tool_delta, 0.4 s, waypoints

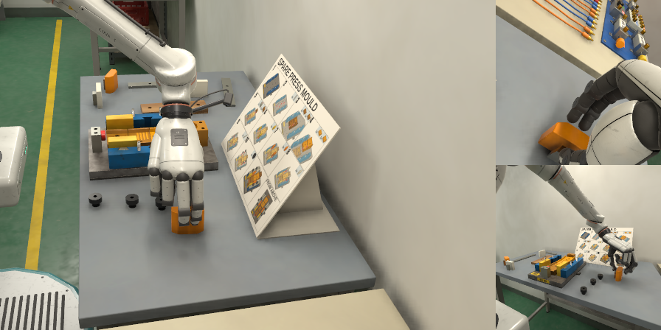R -83 691 946, 0 100 -3, 14 -3 -99, 38, tips 21 37 177, 33 96 178, 9 96 178, -14 57 94, -30 56 85. Base. Camera 750, 3 52 85, 100 -6 0

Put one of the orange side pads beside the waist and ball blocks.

R500500499500500500491t500505500i500496500m500495500r500500500l500500500 B499500500
